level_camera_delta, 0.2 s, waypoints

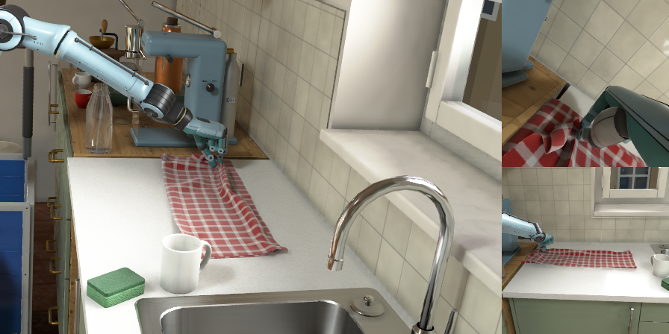R -22 687 1926, 30 95 8, 91 -31 26, 0, tips 18 47 149, 20 64 150, 8 53 75, -12 51 67, -26 50 60. Camera 711, 4 34 94, 99 -11 0

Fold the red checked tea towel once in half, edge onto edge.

R500501500500500500500t501514495i502484494m500500500r500500500l500500500
